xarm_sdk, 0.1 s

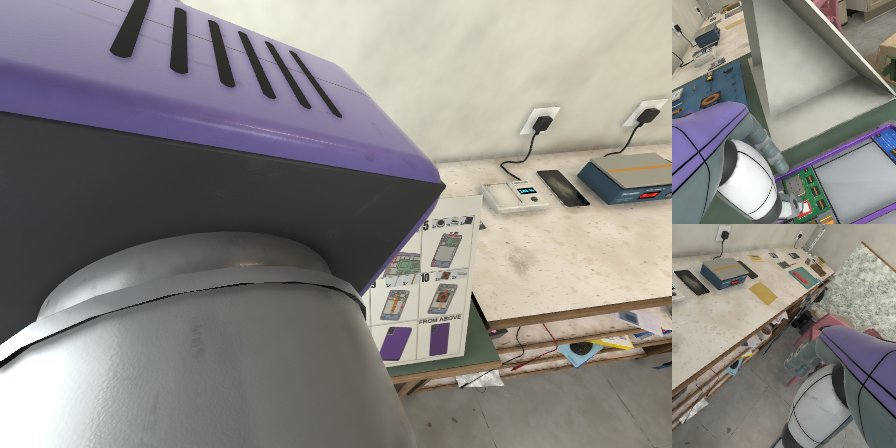R 356 -11 1265, 0 0 -100, 100 0 0, 96, tips 15 -12 123, 21 106 124, 4 106 125, -13 107 122. L -114 409 905, -2 -20 -98, -98 20 -2, 13, tips 15 -28 125, 15 -69 126, 6 -44 74, -10 -40 66. Base. Head 70 50. Camera 65 72 1399, 22 61 -76, 94 -34 0
right.set_servo_cartesian([355.5, -11.3, 1265.4, 180.0, -0.2, 90.0])
right.set_gripper_position(850)
right.move_thumb(14.9, -12.0, 123.1)
right.move_index(21.1, 105.6, 124.2)
right.move_middle(4.0, 106.2, 125.3)
right.move_ring(-12.5, 106.7, 121.6)
left.set_servo_cartesian([-113.6, 409.0, 905.3, -178.8, -11.8, -101.9])
left.set_gripper_position(118)
left.move_thumb(14.8, -28.2, 124.8)
left.move_index(14.8, -69.1, 125.7)
left.move_middle(6.3, -44.0, 74.0)
left.move_ring(-9.8, -40.4, 65.8)
base.move(0.0, 0.0, 0.0)
head.move(70.2, 49.7)

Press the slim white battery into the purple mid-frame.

right.set_servo_cartesian([355.0, -11.0, 1265.5, 180.0, -0.2, 90.0])
left.set_servo_cartesian([-140.2, 407.9, 907.2, -177.3, -8.5, -102.2])
left.set_gripper_position(131)
left.move_thumb(14.9, -26.5, 124.8)
left.move_index(14.8, -67.9, 125.7)
left.move_middle(6.3, -43.9, 73.7)
left.move_ring(-9.8, -40.4, 65.1)
base.move(0.0, -0.1, 0.0)
